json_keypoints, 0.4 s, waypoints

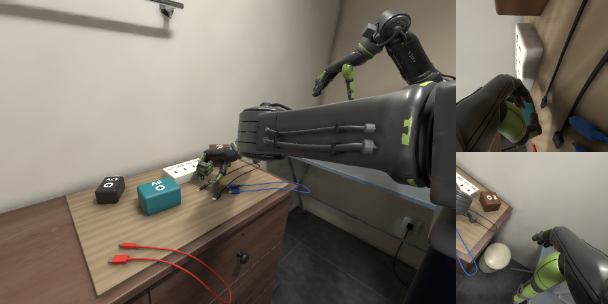R 413 -304 314, 0 0 -100, 100 0 0, 96, tips 15 -12 123, 21 106 124, 4 106 125, -13 107 122, -28 104 102. L 591 90 37, -16 74 -65, -98 -22 0, 9, tips 17 -30 106, 18 -64 108, 6 -44 74, -10 -40 66, -21 -39 60. Base. Camera 125 431 378, 67 -64 -38, -67 -74 5
{"right": {"points": [413.6, -304.4, 433.7, 355.4, -304.2, 313.8, 471.4, -304.3, 313.6], "thumb": [15.0, -12.0, 123.1], "index": [21.1, 105.6, 124.2], "middle": [4.0, 106.3, 125.3], "ring": [-12.5, 106.7, 121.6], "little": [-28.1, 104.3, 102.2]}, "left": {"points": [610.3, 1.7, 115.6, 576.6, 87.4, 37.4, 604.5, 93.6, 37.4], "thumb": [17.2, -30.1, 106.5], "index": [18.1, -63.8, 108.0], "middle": [6.2, -43.7, 74.3], "ring": [-9.6, -40.1, 66.3], "little": [-21.1, -39.3, 59.8]}, "base": [0.0, 0.0, 0.000]}

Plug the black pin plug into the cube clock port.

{"right": {"points": [413.2, -304.4, 433.9, 355.0, -304.1, 314.0, 471.0, -304.2, 313.8]}, "left": {"points": [612.9, 2.7, 86.9, 579.3, 88.5, 8.7, 607.4, 94.7, 8.7], "thumb": [17.2, -30.0, 106.5], "index": [17.8, -64.5, 107.7], "middle": [6.2, -43.7, 74.7], "ring": [-9.7, -40.1, 66.6], "little": [-20.9, -39.3, 60.2]}, "base": [-0.1, 0.1, 0.000]}
